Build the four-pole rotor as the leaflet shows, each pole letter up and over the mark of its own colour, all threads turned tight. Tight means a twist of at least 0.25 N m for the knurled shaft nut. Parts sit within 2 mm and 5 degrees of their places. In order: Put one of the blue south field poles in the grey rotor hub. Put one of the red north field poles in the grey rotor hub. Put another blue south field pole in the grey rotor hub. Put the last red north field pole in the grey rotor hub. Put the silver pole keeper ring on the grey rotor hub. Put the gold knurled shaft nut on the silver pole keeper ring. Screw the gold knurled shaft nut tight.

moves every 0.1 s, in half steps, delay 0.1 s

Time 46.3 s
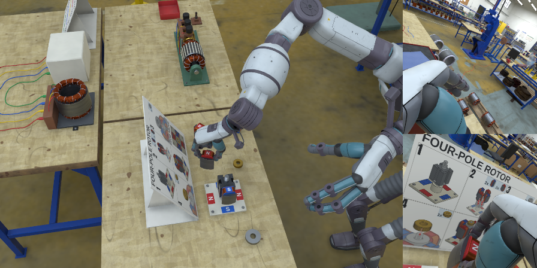C549 R500771454500600499404500527022t521529653i523587654m509556578e584686544 L557674368417552520521496598119t521514652i530370654m506370654e704650323

R503482479501540502500e492488437
R503482479503540501500e494490436
R503480479502540499500e491496431
R504480476502540499500e492502437
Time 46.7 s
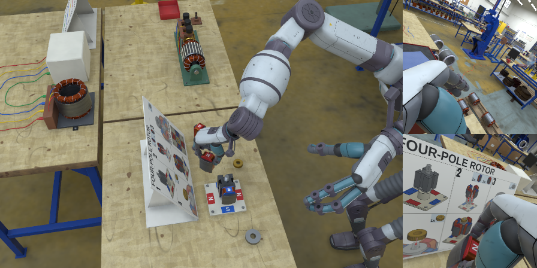C549 R501768450500600499415500553022t522529653i523587654m509556578e583684532 L557674368417552520521496598119t521514652i530370654m506370654e704650323

R502480477502540499500e486522449
R503482479503542501500e484530448
R501484479501542502500e488522444
R502484477500540500500e495508434
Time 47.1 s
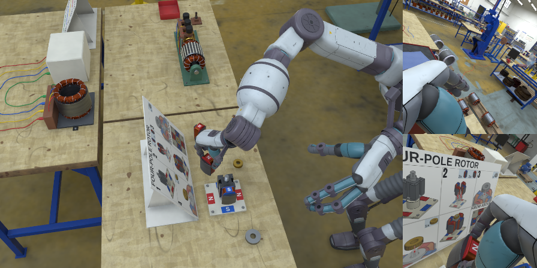C549 R501766445500600499434500575022t522529653i523587654m509556578e580688521 L557674368417552520521496598119t521514652i530370654m506370654e704650322

R504482476502540499500
R505480478502540499500e501504433
R505480478503540501500e503504434
R502482481501538502500e502508439
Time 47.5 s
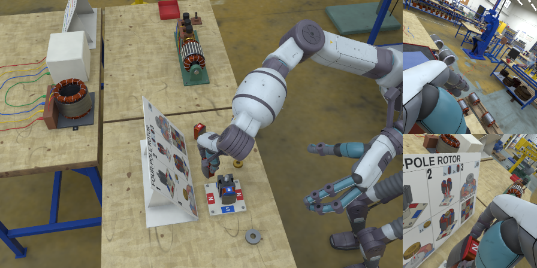C549 R501763440500600499457501590022t522529653i523587654m509556578e579690508 L557674368417552520521496598119t521514652i530370654m506370654e704650323

R505490482500534500500e502512448
R509506487500528500500e500516462
R515520490500520500500e496518478
R519530498e493516495
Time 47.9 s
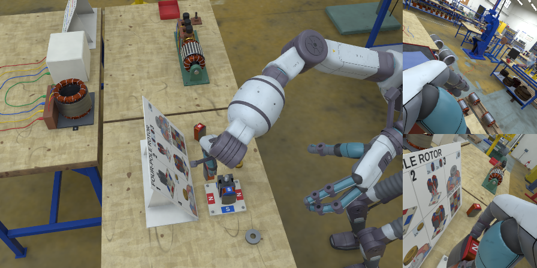C549 R502763437500600499480501598022t522529653i523587654m509556578e579692498 L556674368417552520521496598119t521514652i530370654m506370654e704650323

R514524502500504500500e497506504
hold
R503496501
hold
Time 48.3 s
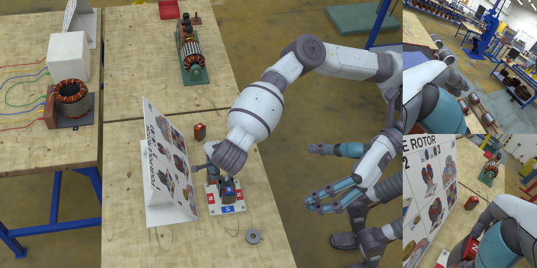C549 R505769437500600499485501599022t522529653i523587654m509556578e578695498 L556674368417552520522496598119t521514652i530370654m506370654e704650322

hold
hold
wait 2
R503492501
hold
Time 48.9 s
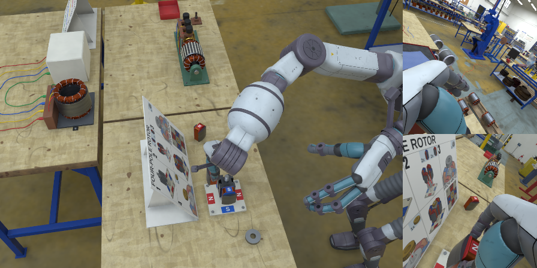C549 R505768437500600499485501599022t522529653i523587654m509556578e579695498 L557674368417552520522496598119t521514652i530370654m506370654e704650322

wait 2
R508504498502500499500
R512514497501498497500
R512518497
R506508499
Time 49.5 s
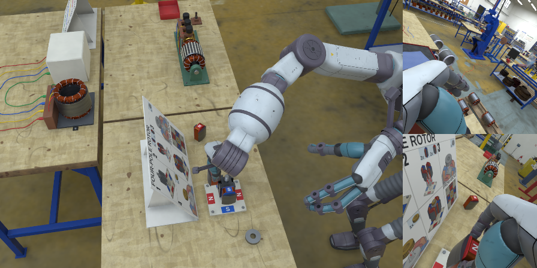C549 R506770436501600500485500599022t522529653i523587654m509556578e578695498 L557674368417552520522496598119t521514652i530370654m506370654e704650322

R503504501
R503504501
R503506501
R502506499
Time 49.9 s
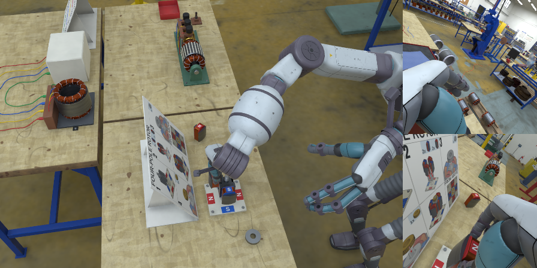C549 R506773436501600500484500599022t522529653i523587654m509556578e578697498 L557674368417552520522496598119t521514652i530370654m506370654e704650322

R500504500
R500504500
hold
hold
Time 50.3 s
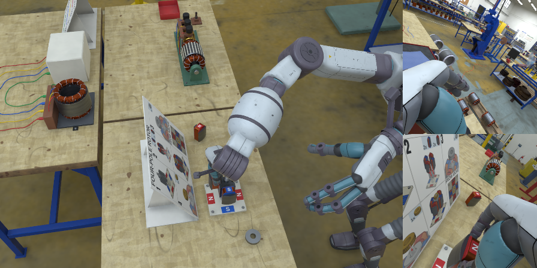C549 R506775436501600500484500599022t522529653i523587654m509556578e577698498 L556674368417552520521496598119t521514652i530370654m506370654e704650322

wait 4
R502492499
hold
hold
R502504499
R502516499
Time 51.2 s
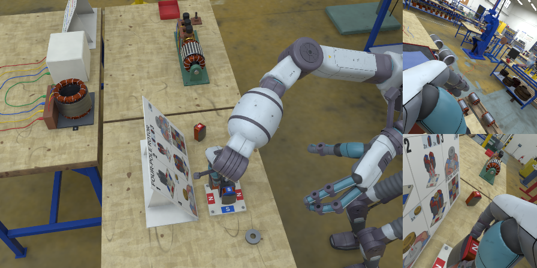C549 R506776436501600500484500599022t522529653i523587654m509556578e577698498 L557674368417552520522496598119t521514652i530370654m506370654e704650322

R502532499e496514497
R500536500e495516494
R502536499e495516494
R502530499
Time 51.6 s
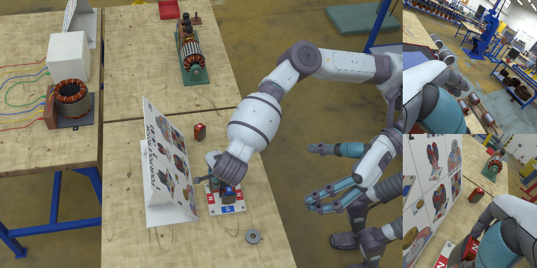C549 R506783436501600500484500599022t522529653i523587654m509556578e577701498 L557674368417552520521496598119t521514652i530370654m506370654e704650322

R502522499
R502516499
R502508499
R502504499
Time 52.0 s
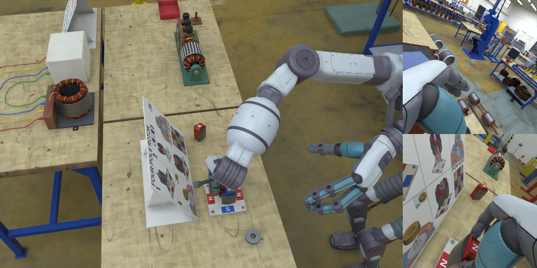C549 R507788436501600500484500599022t522529653i523587655m509556578e576704498 L557674368417552520522496598119t521514652i530370654m506370654e704650322

hold
hold
R500502500t502514497i502485497
Rt499500500i500499500
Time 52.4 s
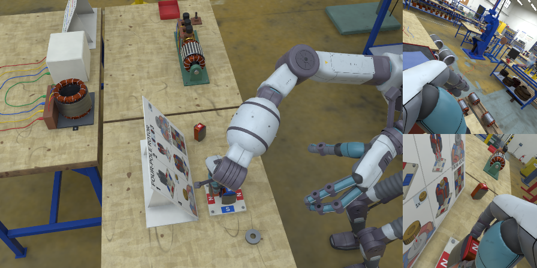C549 R507789436501600500484501599022t522529653i523587655m509556578e576705498 L557674368417552520522496598119t521514652i530370654m506370654e704650322

Rt500499500i500501500
R502502499
Rt500499500
Ri500500499
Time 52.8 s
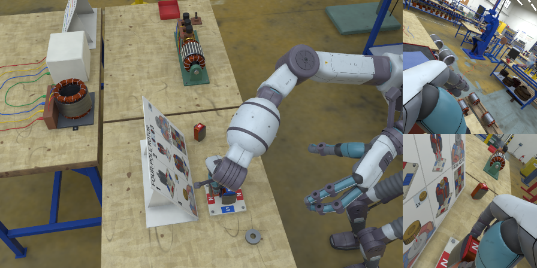C549 R507789436501600500484500599025t522527653i523590655m509556578e576705498 L557674368417552520521496598119t521514652i530370654m506370654e704650322

Rt500495500i499504500m500500501
Rt500492500i499509500m500499507
Rt500489500i499512500m500498509
Rt500489500i499511500m500498509
Rt499491500m500500507
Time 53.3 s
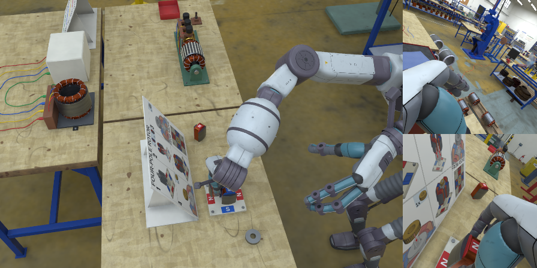C549 R507789436501600500484500599037t522519653i522598655m509554585e576705498 L557674368417552520521496598119t521514652i530370654m506370654e704650322

Rt500495500m500501505
hold
hold
Rm500500501
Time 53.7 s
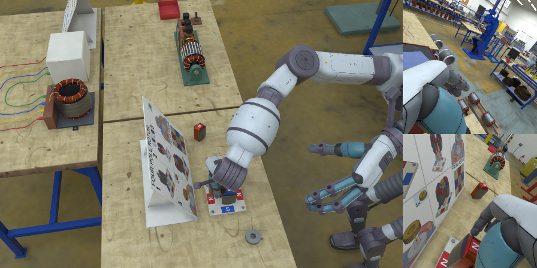C549 R507789436501600500484500599049t522511653i522605655m509554592e576705498 L557674368417552520522496598119t521514652i530370654m506370654e704650322

R500498500
hold
R500498500
R500498500
hold
